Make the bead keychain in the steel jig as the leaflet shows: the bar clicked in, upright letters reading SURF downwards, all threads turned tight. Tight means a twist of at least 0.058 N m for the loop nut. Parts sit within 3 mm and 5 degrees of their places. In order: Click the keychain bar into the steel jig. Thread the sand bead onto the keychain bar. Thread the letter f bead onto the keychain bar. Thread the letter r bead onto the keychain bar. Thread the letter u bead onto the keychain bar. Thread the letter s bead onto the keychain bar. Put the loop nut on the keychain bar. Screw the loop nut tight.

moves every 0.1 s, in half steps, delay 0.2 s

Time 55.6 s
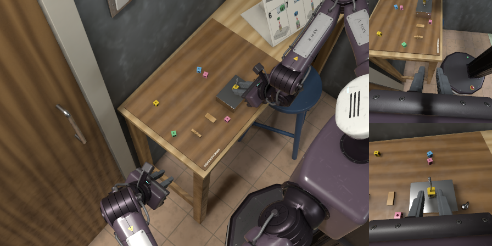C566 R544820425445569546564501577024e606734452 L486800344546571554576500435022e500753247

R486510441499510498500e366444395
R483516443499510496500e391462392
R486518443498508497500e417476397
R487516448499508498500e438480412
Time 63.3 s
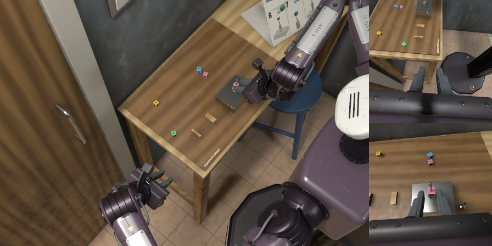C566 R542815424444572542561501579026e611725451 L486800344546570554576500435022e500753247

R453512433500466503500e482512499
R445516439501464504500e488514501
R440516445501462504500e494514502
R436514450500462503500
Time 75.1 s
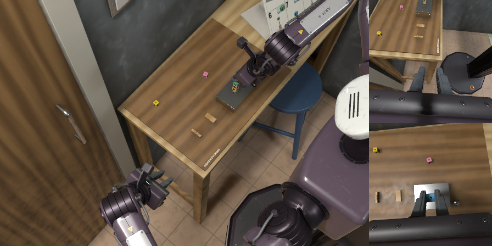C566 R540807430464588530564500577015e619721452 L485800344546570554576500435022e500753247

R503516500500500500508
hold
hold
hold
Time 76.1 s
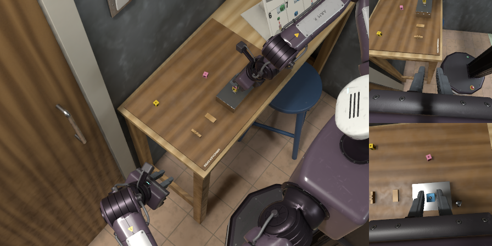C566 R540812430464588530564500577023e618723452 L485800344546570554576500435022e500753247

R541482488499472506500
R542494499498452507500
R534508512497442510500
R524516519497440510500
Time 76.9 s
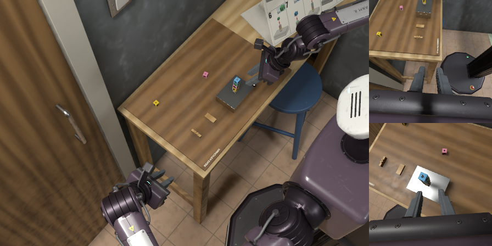C566 R552813432446584498506506600031e663743449 L486800344546570554576500435022e500753247

R526526528497422512500
R524526529497424512500
R524526529498426514500
R524526527498428511500
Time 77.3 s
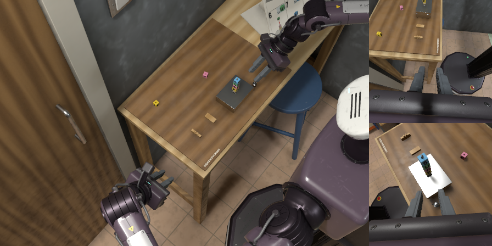C566 R557819439449578464449506586031e663745449 L486800344546570554576500435022e500753247

R523522521497436510500
R516514515499450508500
R511508509499470506500
R507502502500488503500
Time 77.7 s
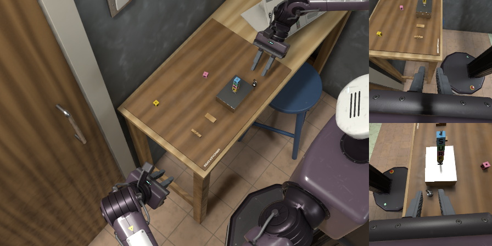C566 R562824445467573441413502550030e647741455 L486800344546571554576500435022e500753247

hold
hold
hold
hold
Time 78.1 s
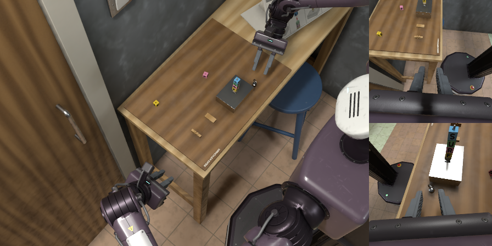C566 R563825446471573438409500542030e645740455 L486800344546570554576500435022e500753246

hold
R500500497
R500500497
hold
hold
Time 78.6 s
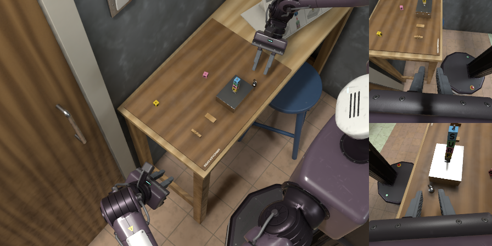C566 R562825446471573438409500542030e645740455 L486800344546570554576500435022e500753247

R496512488
R491526477
R488534474
R488538474
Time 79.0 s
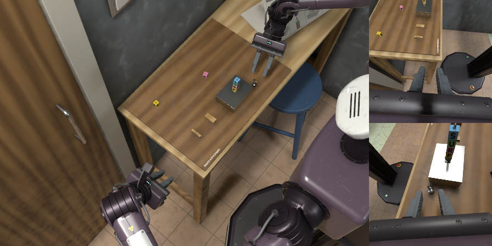C566 R561828443472573438409500542030e644741455 L486800344546570554576500435022e500753247

R492536479
R496526488
R499514496
hold
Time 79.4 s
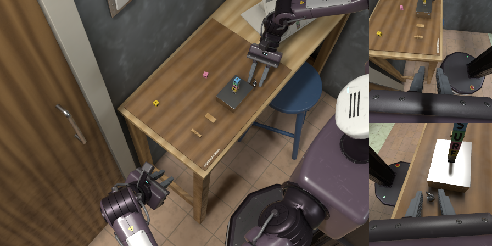C566 R559836439472573438409500542030e641744456 L486800344546570554576500435022e500753247

hold
hold
hold
R502498499500500500480
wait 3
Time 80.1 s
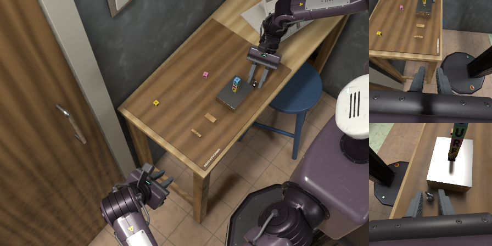C566 R559836439471573438409500542030e641745456 L486800344546570554576500435022e500753247

hold
hold
R502496499
R502480499500500500496
R498458497500500500505
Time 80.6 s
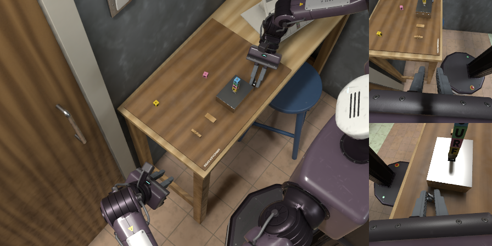C566 R559836439472573438409500542014e641745456 L486800344546570554576500435022e500753247

R491438491500502500500
R482426486500504500500
R473418480500506500500
R464414474500510500500
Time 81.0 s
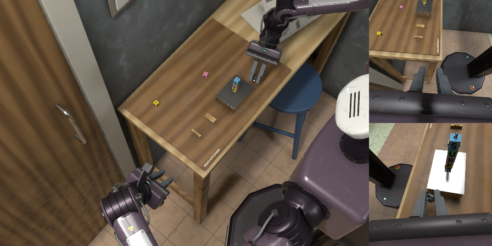C566 R556824437470573438410500543014e645741455 L486800344546570554576500435022e500753247

R459416471500512500500
R455424469500510500500
R454440467500510500500
R455456469498512501500
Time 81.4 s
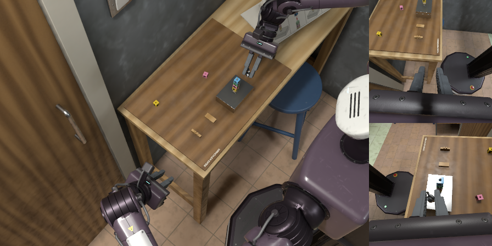C566 R547806431466573441414500550014e645738455 L486800344546570554576500435022e500753247

R468484476498508501500
R483506487500504500500
hold
R502502499501502502500
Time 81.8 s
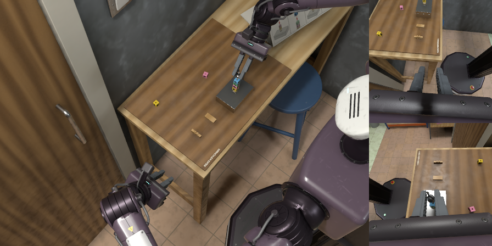C566 R539801426462573443417500556014e642738455 L485800344546570554576500435022e500753247

hold
hold
hold
hold
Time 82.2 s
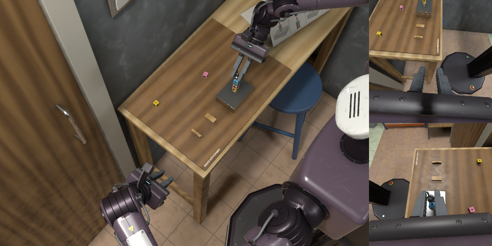C566 R539802426461573444417500556014e642738455 L486800344546570554576500435022e500753247

R503500500
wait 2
R506508505
R508518511
R507518510
R504512502
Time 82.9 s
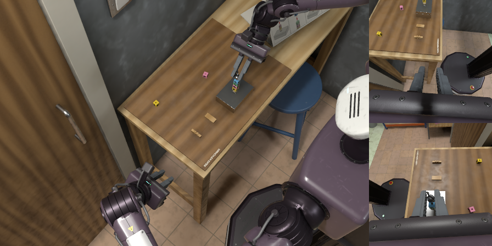C566 R540803427462573444417500556014e642738455 L486800344546570554576500435022e500753247

R503510500
R502510499
hold
hold
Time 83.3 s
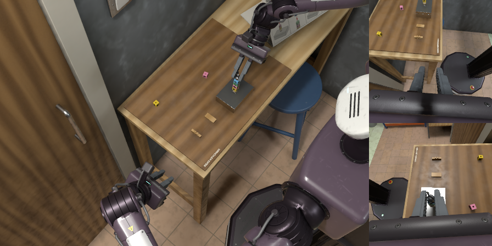C566 R540806428461573444417500556014e642739455 L486800344546570554576500435022e500753247

R503504500500518500500
R501504502500536500500
R501504502500544500500e547510490
R501504502499548498500
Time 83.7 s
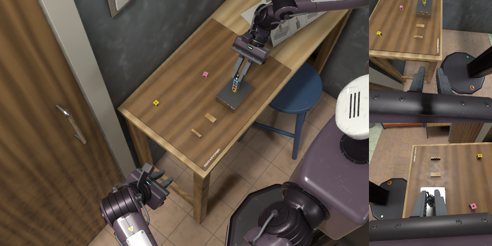C566 R540806428456573447423499564014e647741455 L485800344546570554576500435022e500753247

R501504502499550498500
R502504503499550498500
R502504503502548499500
R502504503502548499500
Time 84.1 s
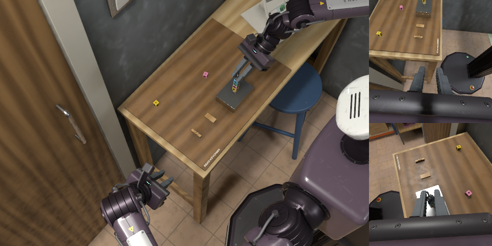C566 R539806428440573466451500587014e657744452 L486800344546570554576500435022e500753247

R502504503499550498500
R502504503499550498500
R502504503499550498500
R502504503500550500500
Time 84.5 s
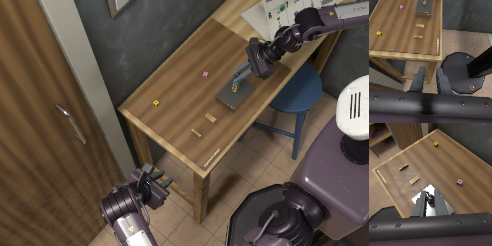C566 R539806429432573491486500599014e659745451 L486800344546570554576500435022e500753247

R504504502500548500500e453482517
R504504502499548498500
R505504504500550497500
R505506504500550497500
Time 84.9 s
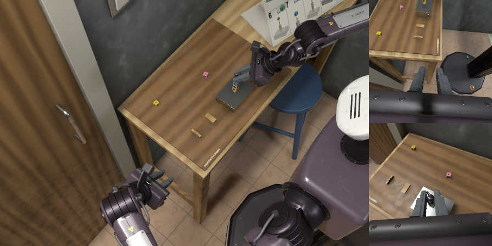C566 R539806430433572516523500597014e650741454 L486800344546570554576500435022e500753247

R504506502499550498500
R504504502499550498500e355450492
R504504502500550497500e351432473
R506504501502550499500e359420450
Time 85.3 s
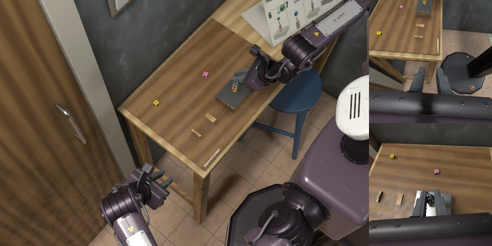C566 R539806431444573539557501582014e623733455 L486800344546570554576500435022e500753247

R506502501500550500500e375412428
R506502501500548500500e398420418
R506500501500542500500e423442425
R506500501501534502500e445464441
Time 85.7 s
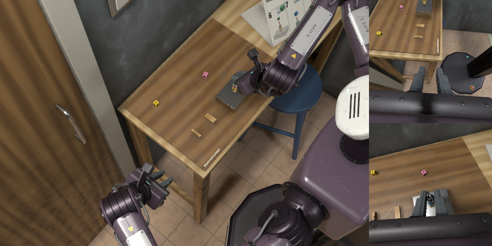C566 R540807431462573557583500555014e596715441 L485800344546570554576500435022e500753247

R506500501501520502500
hold
R503500500
hold
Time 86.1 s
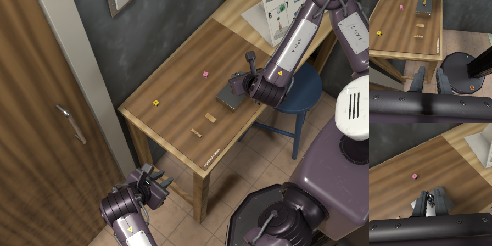C566 R540807431474573564593500537014e589710433 L485800344546570554576500435022e500753247

R503500500500502500519
hold
hold
hold
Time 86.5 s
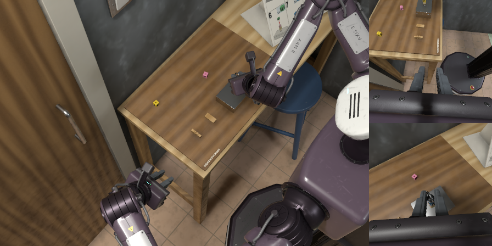C566 R540807431475573564593500536014e588710433 L486800344546570554576500435022e500753247

hold
hold
R502498499499496498500e504494499
R502498499498476494500e528474502
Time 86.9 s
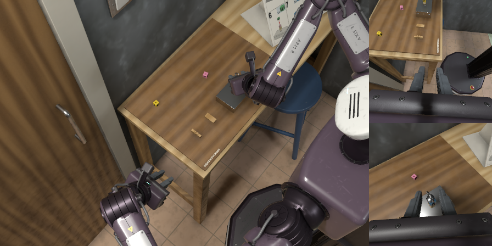C566 R540807432475573564593500536033e588710433 L485800344546570554576500435022e500753247

R504498499495456489500e562470517
R505498496494442485500e593494549
R503498498494432482500
R503500500495426479500
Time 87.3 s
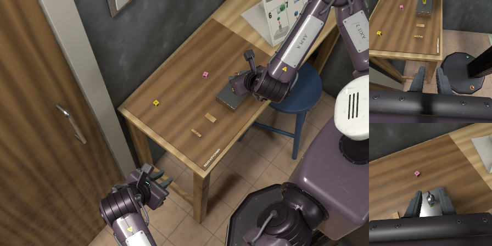C566 R540807431466576555582495557033e601706438 L485800344546570554576500435022e500753247

R503498498496424478500
R504498495499420478500
R501498494499416478500e588558532
R502496496502414479500e564570530
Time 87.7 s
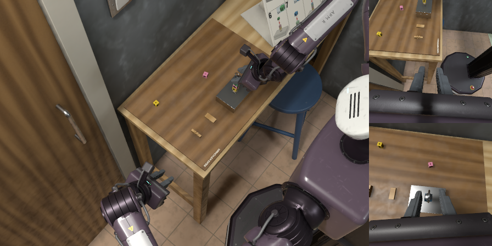C566 R541807431455584530537487592033e627713448 L486800344546570554576500435022e500753247

R504500499505414479500
R503500498506414478500
R502496496509414479500
R502496496510414480500e464488499
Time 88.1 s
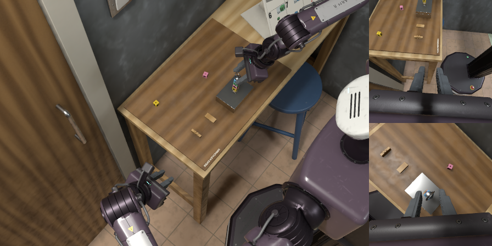C566 R541807430459591503471484595033e635721452 L486800344546570554576500435022e500753247

R506498498511414482500
R504498499513416483500
R504498499514416485500
R504498499515416487500
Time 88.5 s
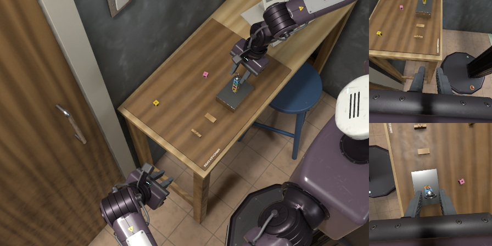C566 R541806430477597489417487555033e626717451 L485800344546570554576500435022e500753247

R504498499516416488500
R503498500517422490500
R503498500515430494500
R504498502511442495500
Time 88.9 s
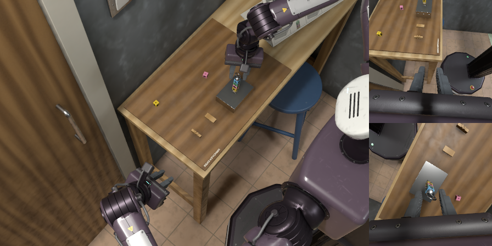C566 R541806429494599492400494493033e614710445 L485800344546570554576500435022e500753246

R504498502509454496467e472466468
R503498500506474498500e479464468
R504498499503492500500
hold
